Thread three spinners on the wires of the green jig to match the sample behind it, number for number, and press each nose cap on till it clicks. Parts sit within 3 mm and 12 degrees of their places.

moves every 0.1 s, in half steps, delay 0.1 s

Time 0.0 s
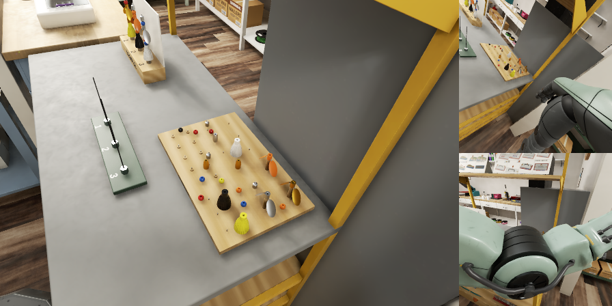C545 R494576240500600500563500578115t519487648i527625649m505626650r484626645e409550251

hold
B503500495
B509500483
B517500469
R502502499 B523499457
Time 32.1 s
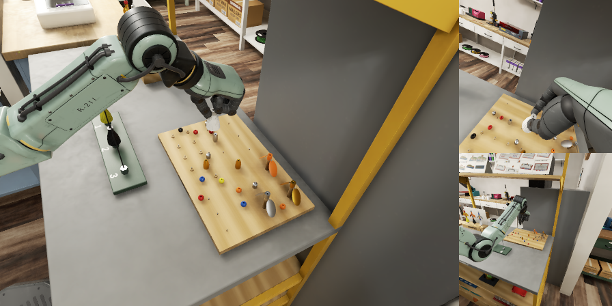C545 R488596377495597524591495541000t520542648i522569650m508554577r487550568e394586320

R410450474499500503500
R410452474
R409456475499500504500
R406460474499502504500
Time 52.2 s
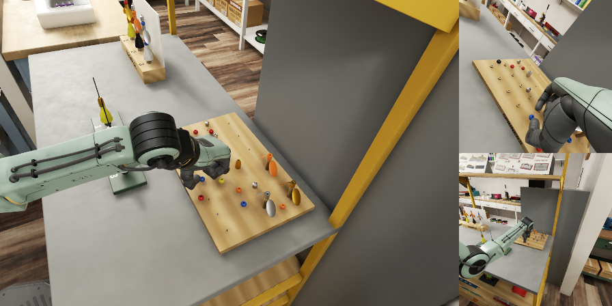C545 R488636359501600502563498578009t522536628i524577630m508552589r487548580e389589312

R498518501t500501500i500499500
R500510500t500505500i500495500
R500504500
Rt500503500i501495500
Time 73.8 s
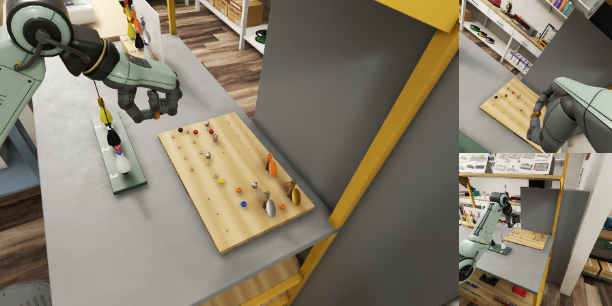C545 R457592365507600503586493550001t522541628i525568631m508554576r487552567e373595315

R412490491499498503500
R432512494
R456530494
R478532497
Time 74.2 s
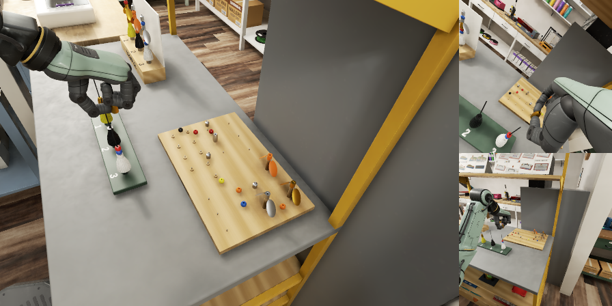C545 R443593363506600503586493551001t522541628i525568631m508554576r487552567e361598311

R492526501501498502500
R498514501501498502500
hold
hold
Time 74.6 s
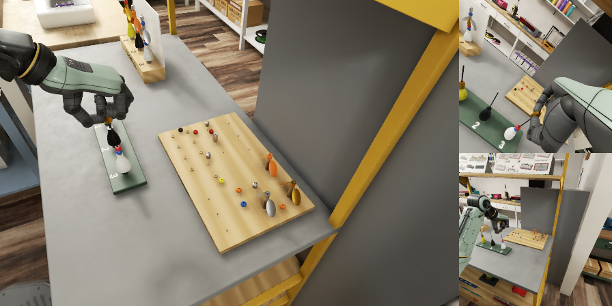C545 R441597363505600503585494552001t522541628i525568631m508554576r487552567e359599309

hold
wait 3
R501504502
R501508502
R500510500t503509497
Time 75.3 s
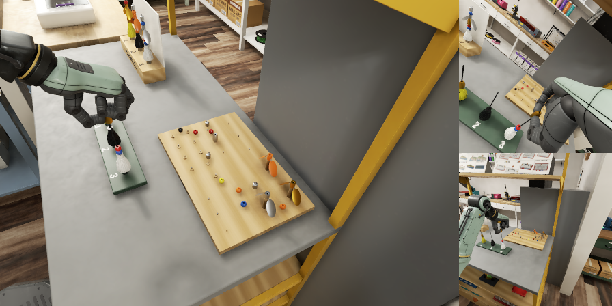C545 R441598363505600503586494552001t522541628i525568631m508554576r487552567e358599309

R500512500
R500514500
R500516500
R500526500
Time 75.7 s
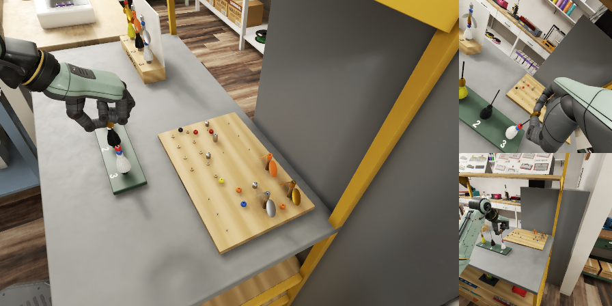C545 R441601363505600503586494552001t523541629i525568631m508554576r487552567e356599308

R500538500
R500546500
R500550500t501507497i500494496
R500542500t500502499i500498499
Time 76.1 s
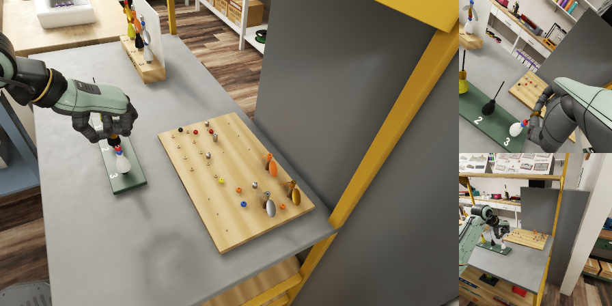C545 R441611363505600503586495552001t523540629i525568631m508554576r487552567e351600305

R500528500t500499500i501500500
R500516500i501501500
R500506500t500499500
R500502500t500499500i499501500
